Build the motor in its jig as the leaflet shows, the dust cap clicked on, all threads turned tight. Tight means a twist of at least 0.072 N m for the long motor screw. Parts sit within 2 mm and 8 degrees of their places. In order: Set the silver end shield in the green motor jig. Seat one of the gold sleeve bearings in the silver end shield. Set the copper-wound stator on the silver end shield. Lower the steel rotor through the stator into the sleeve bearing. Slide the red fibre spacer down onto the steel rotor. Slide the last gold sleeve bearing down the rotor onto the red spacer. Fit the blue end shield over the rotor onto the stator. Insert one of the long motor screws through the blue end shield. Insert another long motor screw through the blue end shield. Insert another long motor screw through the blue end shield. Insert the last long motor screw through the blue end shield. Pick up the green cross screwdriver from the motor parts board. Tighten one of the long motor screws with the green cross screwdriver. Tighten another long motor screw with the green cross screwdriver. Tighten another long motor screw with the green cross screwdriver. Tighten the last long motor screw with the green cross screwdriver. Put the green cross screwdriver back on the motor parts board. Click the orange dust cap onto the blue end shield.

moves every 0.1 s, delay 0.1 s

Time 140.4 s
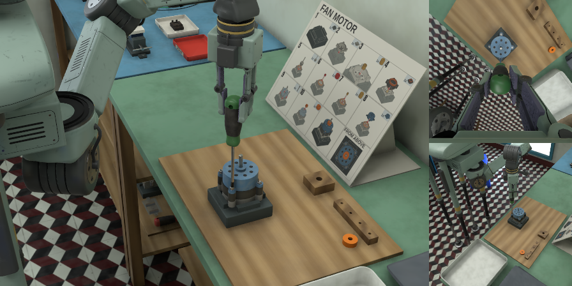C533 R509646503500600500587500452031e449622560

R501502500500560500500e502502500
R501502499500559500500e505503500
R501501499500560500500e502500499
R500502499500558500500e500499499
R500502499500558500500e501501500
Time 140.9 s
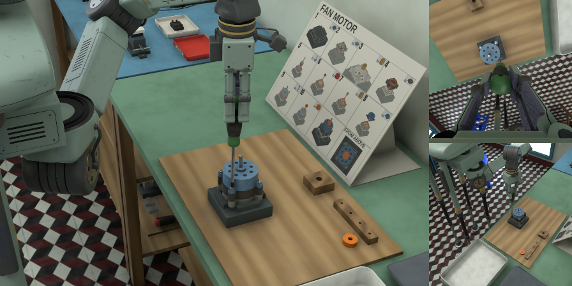C533 R510646503500600500507500400031e450622560

R500502499500560500500e500499500
R499502499500560500500e500499500
R499502499500559500500e500501500
R499502500500558500500e500501500
R499502500500560500500e499500500
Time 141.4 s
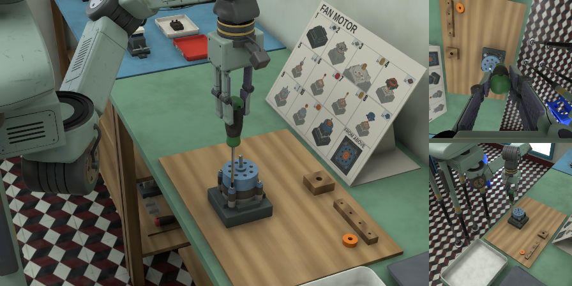C533 R509646502500600500410500457031e450622560

R499502500500559500500e499500500
R499502501500560500500e500501500
R499502501500558500500e498499500
R499502501500558500500e498499500
R499502501500559500500e497499500
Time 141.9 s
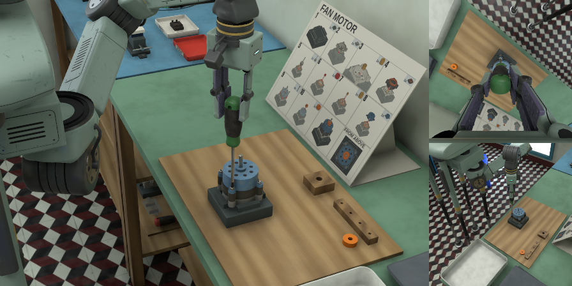C533 R509646502500600499420500560031e450622560

R499502502500560500500e498500500
R499502502500558500500e500502501
R500502502500560499500e502504501
R500502501500556500500e505507502
R500502501500535500500
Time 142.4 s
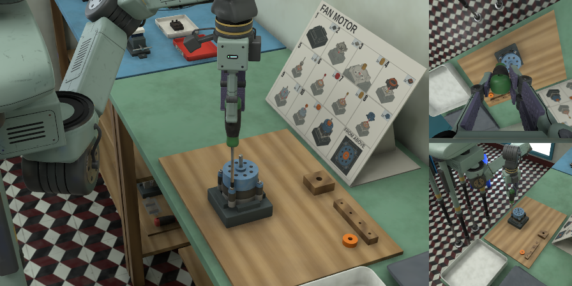C533 R508646503500600500517500598031e450623560

R500502500500512500500
hold
hold
R500497500500494500500
R500494500500485500500
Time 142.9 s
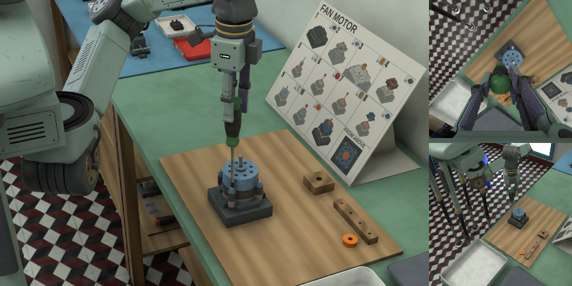C533 R508646503500600500536500593031e452625561

R500494499500468500500e481476492
R500497499500452500500e471466487
R500499499500443500500e477473489
R500500499500442500500e490488494
R501500499500443500500e499498499
